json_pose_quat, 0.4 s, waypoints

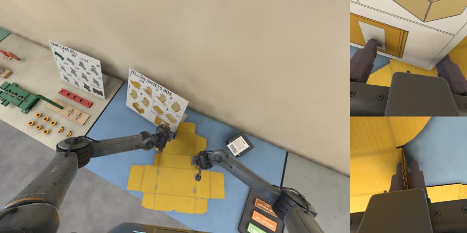R 284 -124 21, 3 6 -100, 2 -100 -6, 9. L 465 77 47, 53 -11 -84, -32 -94 -8, 94. Base. Camera 216 6 944, 36 4 -93, 10 -99 0
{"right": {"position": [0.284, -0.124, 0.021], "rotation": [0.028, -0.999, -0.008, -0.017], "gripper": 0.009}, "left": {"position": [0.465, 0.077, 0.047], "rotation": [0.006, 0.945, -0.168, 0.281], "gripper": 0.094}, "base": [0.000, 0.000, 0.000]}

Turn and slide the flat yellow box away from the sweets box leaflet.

{"right": {"position": [0.260, -0.142, 0.011], "rotation": [-0.001, -1.000, -0.008, -0.002], "gripper": 0.000}, "left": {"position": [0.484, 0.098, 0.040], "rotation": [0.002, 0.945, -0.161, 0.283]}}
